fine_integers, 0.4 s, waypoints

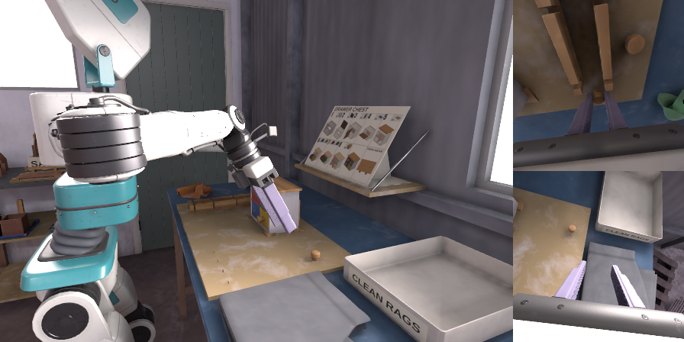R 451 -363 182, 45 -14 -88, 0 -99 15, 55. L 669 262 38, 42 0 -91, 1 100 0, 25. Base. Camera 168 -932 448, 35 91 -22, 93 -36 0
45096,-36275,18226,29092,538,6934,5450,66949,26194,3797,177,27071,-16,2462,0,0,0

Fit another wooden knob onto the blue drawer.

45060,-36288,18229,29093,536,6937,5450,65646,24507,13914,4981,25341,713,2020,-6,-2,0
